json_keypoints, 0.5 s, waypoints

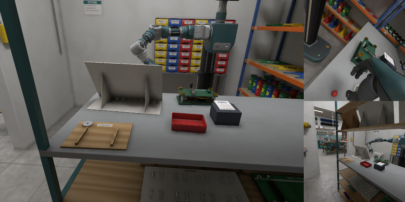R 387 -527 128, 1 -1 -100, 5 100 -1, 37, tips 15 21 125, 24 73 126, 6 73 125, -10 40 66, -21 39 60. Base. Camera 1528 -601 455, -92 5 -39, 5 100 2
{"arm": {"points": [386.2, -525.0, 247.6, 385.5, -555.1, 128.0, 388.5, -498.0, 127.3], "thumb": [14.8, 20.9, 124.9], "index": [23.9, 73.2, 125.6], "middle": [6.2, 72.9, 125.3], "ring": [-10.3, 40.5, 65.7], "little": [-21.1, 38.8, 59.7]}, "base": [0.0, 0.0, 0.000]}

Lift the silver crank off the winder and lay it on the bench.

{"arm": {"points": [442.6, -345.7, 267.7, 441.4, -375.2, 147.9, 444.4, -317.6, 147.5], "thumb": [14.9, 20.5, 124.9], "index": [23.9, 73.4, 125.6], "middle": [6.2, 73.1, 125.3], "ring": [-10.5, 40.6, 64.8], "little": [-20.7, 38.7, 59.7]}, "base": [0.0, -0.2, 0.000]}
